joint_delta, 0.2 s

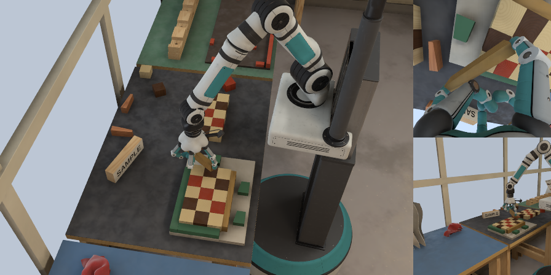R joints -38 26 119 0 35 -23, 420 278 112, 0 0 -100, 49 87 0, 39, tips 0 28 100, 79 -25 147, 16 22 109, -16 22 109, -76 -24 147. Torso joints 724. Base. Camera 96 1303 1467, 17 -63 -76, -97 -25 -1

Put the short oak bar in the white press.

R479459565502481303499i491501502m500500500r500500500l511501502 B500500500
